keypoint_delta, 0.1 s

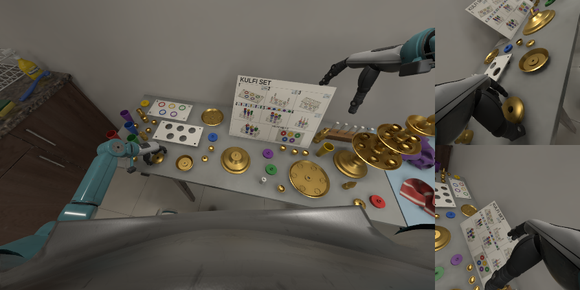R 331 267 326, 0 100 0, -25 0 97, 96, tips 15 -12 123, 21 106 124, 4 106 125. L -296 647 322, 0 100 -1, -67 0 -74, 48, tips 15 -4 124, 15 -90 125, 6 -44 75. Base. Head -3 59. Camera 662, 0 85 52, 100 0 0

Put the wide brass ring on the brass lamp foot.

R500500500t500500500i500500500 L499506500501499500501499500t500500500i500500500m500500500
